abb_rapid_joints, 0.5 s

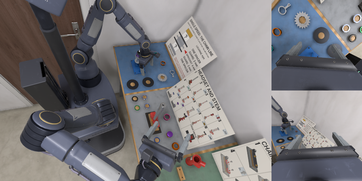R joints -3 -33 -57 101 46 84 56, 252 -439 456, 85 52 -10, 51 -75 43, 110. L joints -29 35 -18 109 5 30 132, 457 63 110, 15 -25 -96, -85 -53 1, 104. Torso joints 551. Base. Camera 31 -515 995, 27 43 -86, 92 -39 9
T_ROB_R: MoveAbsJ [-2.6,-32.5,-56.8,100.7,46.3,84.5,56.5], vmax, fine, tool0;
T_ROB_R: g_MoveTo 110.0;
T_ROB_L: MoveAbsJ [-29.2,35.0,-17.6,109.0,4.7,30.5,132.1], vmax, fine, tool0;
T_ROB_L: g_MoveTo 104.4;
Set_torso [550.8];
Set_base [0.0,0.0,0.0];

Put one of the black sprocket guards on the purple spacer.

T_ROB_R: MoveAbsJ [-2.6,-32.5,-56.8,100.6,46.3,84.5,56.6], vmax, fine, tool0;
T_ROB_L: MoveAbsJ [-29.6,45.4,-13.3,105.3,3.8,25.6,133.8], vmax, fine, tool0;
Set_base [0.2,-0.1,0.0];
